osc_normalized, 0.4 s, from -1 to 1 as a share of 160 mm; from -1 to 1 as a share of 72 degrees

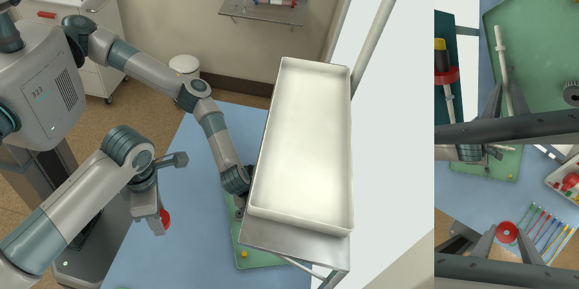R 556 -261 1171, 8 4 -100, 42 -91 -1, 51. L 831 22 874, 54 23 -81, -75 -31 -59, 22. Base. Camera 770 -570 1845, -16 64 -75, 96 27 2

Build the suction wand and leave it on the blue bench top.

[0.000, 0.000, 0.000, 0.000, 0.000, 0.000, 0.29, 0.011, 0.004, -0.015, 0.000, 0.000, 0.000, 0.66, 0.000, 0.000, 0.000]
